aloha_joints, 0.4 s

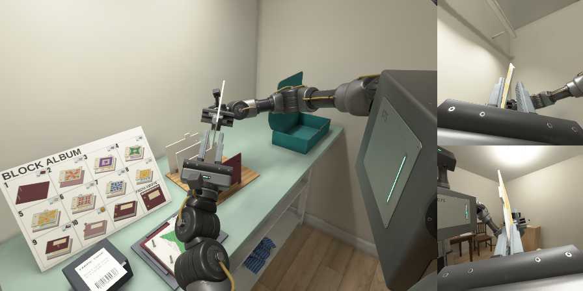R joints 63 47 -69 84 -2 76 -111, 533 -184 319, -30 91 29, 95 25 21, 4. L joints 32 17 -37 109 -17 26 39, 485 -21 351, 7 -79 61, -95 -24 -21, 24. Torso joints 765. Base. Camera 299 459 620, 30 -82 -50, -95 -32 -5
[0.551, 0.301, -0.650, 1.900, -0.294, 0.456, 0.678, 0.22, 1.091, 0.826, -1.205, 1.460, -0.030, 1.333, -1.931, 0.03, 0.765, 0.000, 0.000, 0.000]

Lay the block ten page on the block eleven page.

[0.595, 0.240, -0.670, 1.894, -0.295, 0.386, 0.673, 0.22, 1.091, 0.826, -1.204, 1.461, -0.030, 1.331, -1.931, 0.00, 0.765, 0.000, 0.000, 0.000]
